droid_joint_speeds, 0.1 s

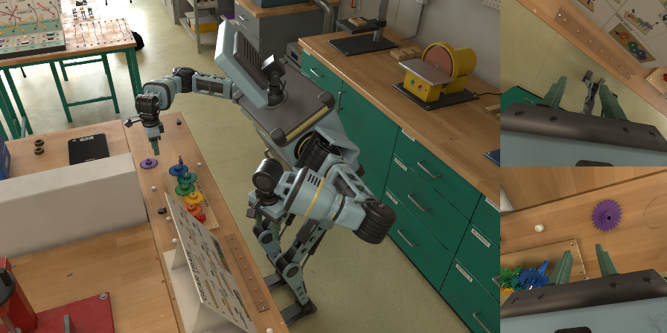R joints 119 52 -83 103 -87 98 -124, 507 -280 118, 0 1 -100, -9 -100 -1, 42. L joints 147 83 -94 128 -71 107 -114, 345 383 194, 0 0 -100, 31 -95 0, 60. Torso joints 400. Base. Camera 777 1168 1131, -34 -71 -62, -90 44 -1

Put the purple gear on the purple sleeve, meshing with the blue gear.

[-0.20, 0.21, -0.04, -0.33, -0.18, -0.17, -0.56, 0.62, 0.00, 0.00, 0.00, 0.00, 0.00, 0.00, 0.00, 0.46, 0.000, 0.000, 0.000, 0.00]
